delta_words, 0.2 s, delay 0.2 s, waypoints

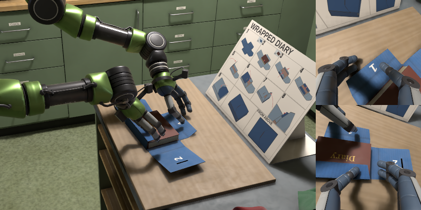R 5 735 1048, 55 82 15, 56 -23 -80, 41, tips 0 -29 146, 12 29 147, -12 29 146. L 101 759 1183, 54 81 -22, -26 -9 -96, 50, tips 0 34 145, 12 -33 146, -12 -33 146. Base. Camera 799, 1 52 85, 100 -3 0

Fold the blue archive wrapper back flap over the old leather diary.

R left 1 down 4 near 1 tipaway 0 open 4t500497501i500499500m500499500 L left 12 up 5 near 5 open 1t500500500i500500500m500500500 B500500500
